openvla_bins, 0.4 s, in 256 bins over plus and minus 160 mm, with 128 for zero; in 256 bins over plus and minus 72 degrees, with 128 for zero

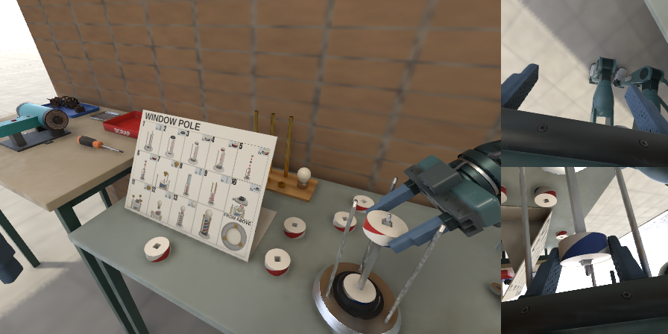R 211 93 369, -74 60 32, 6 53 -85, 57. L -347 127 275, 1 85 53, 99 -8 11, 110. Base. Head -8 32. Camera 491, 0 -85 -53

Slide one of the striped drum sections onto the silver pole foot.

128 162 150 128 128 128 129 128 128 128 128 128 128 255 128 128 128 128 128
